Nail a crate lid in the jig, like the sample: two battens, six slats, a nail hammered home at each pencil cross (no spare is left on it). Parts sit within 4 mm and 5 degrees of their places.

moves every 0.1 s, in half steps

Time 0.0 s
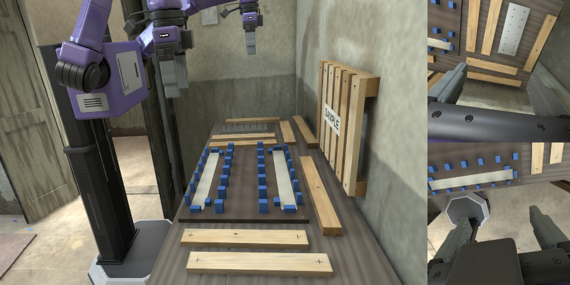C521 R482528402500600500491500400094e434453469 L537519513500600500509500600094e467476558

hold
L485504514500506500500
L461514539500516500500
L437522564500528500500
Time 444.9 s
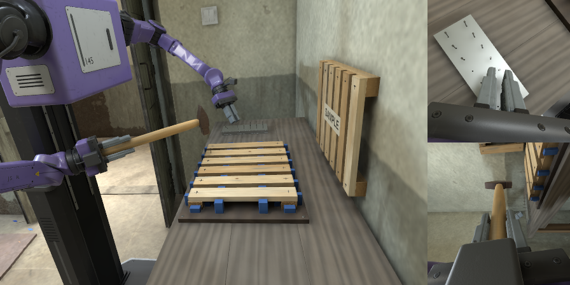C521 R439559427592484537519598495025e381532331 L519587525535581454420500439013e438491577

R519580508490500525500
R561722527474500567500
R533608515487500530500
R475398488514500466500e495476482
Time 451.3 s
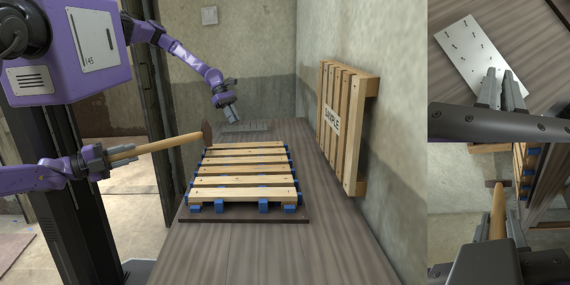C521 R441566428592492538511599492025e380533332 L519587525535581454420500439013e438491577

R489468495507500486500
R549680524479500549500
R554688527478500553500
R502494501502500494500e496498499
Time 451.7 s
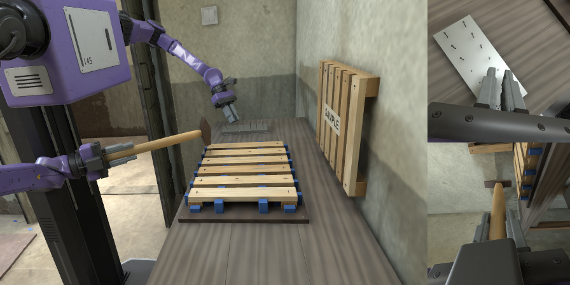C521 R442575429592501538504599489026e381536334 L519587525535581454420500439013e438491577

R454334478523500448500
R446320473521500451500
R489468495507500486500
R549680524479500549500
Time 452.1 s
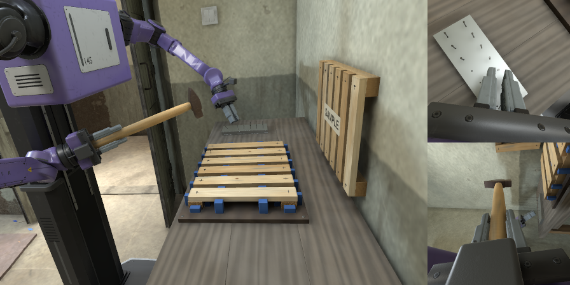C521 R437556426590480537523597497025e380531331 L518587525535581454420500439013e438491577

R555688526478500553500
R503494499502500494500
R453334477523500448500e493460464
R445322474521500451500e485450458
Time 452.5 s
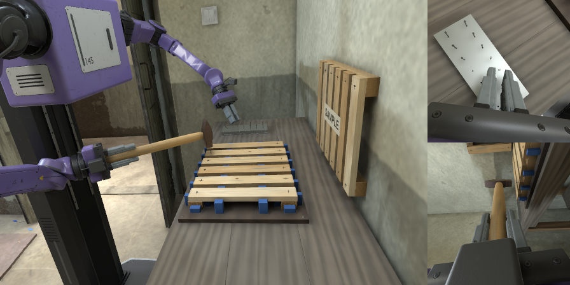C521 R441567428592493538511599492025e381533332 L519587525535581454420500439013e438491577

R489468495507500486500
R549678524479500549500
R555686526478500553500
R502494501502500494500
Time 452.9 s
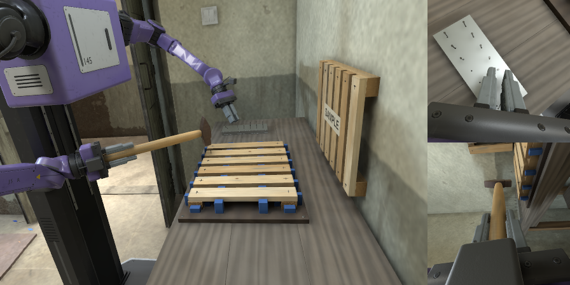C521 R443575429592501538504599489026e381536335 L518587525535581454420500439013e438491577

R453334477524500446500
R445322474521500451500
R465388484
hold
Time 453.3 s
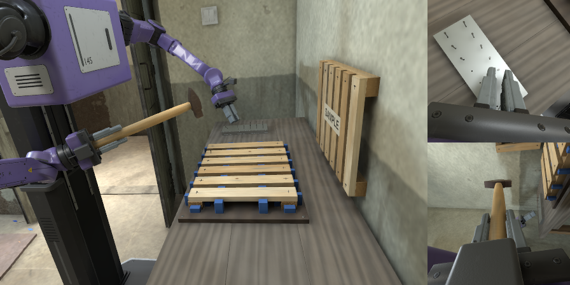C521 R437555426590478537525597498025e381531330 L518587525535581454420500439013e438491577

R497484501503500492500
R500492500
hold
hold
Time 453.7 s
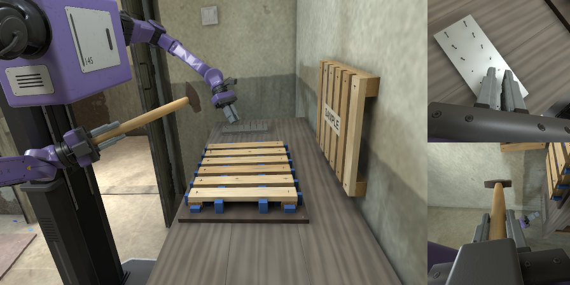C521 R436553426590477537526597498025e381530330 L519587525535581454420500439013e438491577

R541646521483500539500e496536531
R570748536472498570500
R537628520485498536500
R473404489514498469500
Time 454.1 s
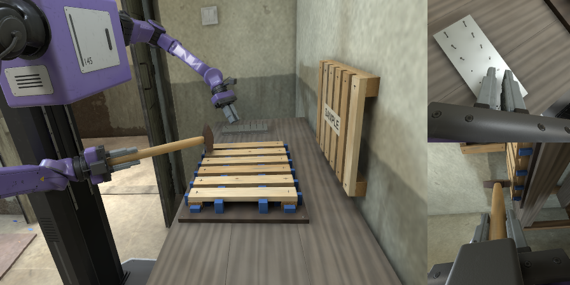C521 R444576430592499538505599490026e381537336 L519587525535581454420500439013e438491577

R442318475522498447500
R462368481518500459500
R518578510492502519500e496522519
R560722529473502564500e499554550
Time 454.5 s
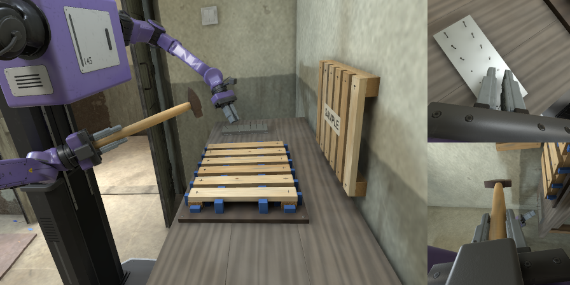C521 R438558427591482538521598496025e381532331 L518587525535581454420500439013e438491577

R530610516489500531500
R473398486516500465500
R443318473523498448500
R463368480517500461500
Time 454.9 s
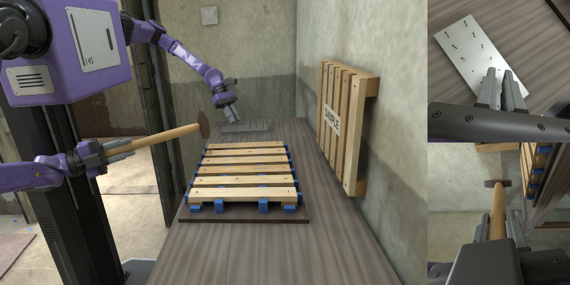C521 R439562428591487538517598494025e380532332 L519587525535581454420500439013e438491577

R520578509492500519500
R562722530473500564500e502556550
R532608517487500530500
R472396488515500464500
